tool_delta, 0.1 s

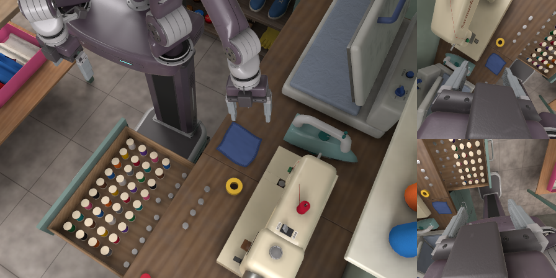R -370 803 595, 0 100 0, -89 0 46, 94. L 114 818 454, 18 96 -22, -96 22 17, 80. Camera 2099, 0 91 42, 100 0 0

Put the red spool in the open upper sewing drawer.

R500500500 L525480515509510486496
